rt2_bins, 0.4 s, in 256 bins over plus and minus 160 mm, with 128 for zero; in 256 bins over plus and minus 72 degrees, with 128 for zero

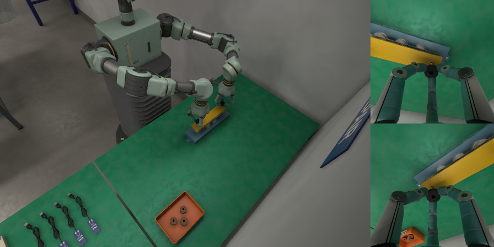R 528 24 929, 0 0 -100, 90 44 0, 23, tips 0 -18 145, 18 10 146, -17 11 146. L 529 223 929, 1 0 -100, -73 69 -1, 23, tips 0 19 146, 18 -11 146, -17 -10 146. Base. Camera 917 -490 1787, -40 43 -81, 69 73 4

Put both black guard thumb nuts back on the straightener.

0 128 127 120 128 128 128 240 128 128 128 128 128 128 128 128 128 128 129 120 128 128 128 240 128 128 128 128 128 128 128 128 128 128 128 128
